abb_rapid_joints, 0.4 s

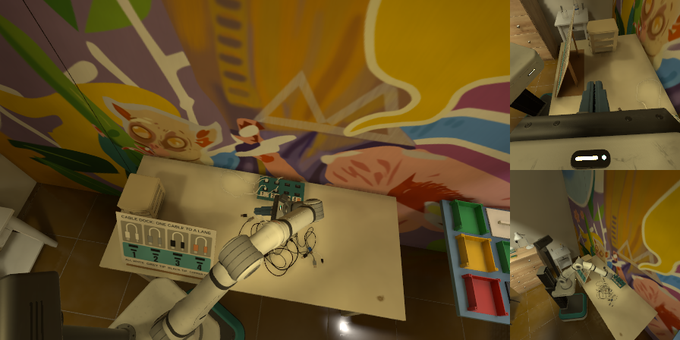R joints 12 37 87 42 100 40, 558 43 1088, -40 76 -51, 89 46 0, 1. Torso joints 511. Base. Camera 173 -166 2194, 41 26 -87, 62 -78 6
MoveAbsJ [12.2,37.3,86.6,42.1,100.1,40.4], vmax, fine, tool0;
g_MoveTo 1.3;
Set_torso [510.7];
Set_base [0.0,0.0,0.0];

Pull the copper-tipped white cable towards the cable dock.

MoveAbsJ [8.3,32.1,91.0,45.2,98.8,43.3], vmax, fine, tool0;
g_MoveTo 0.0;
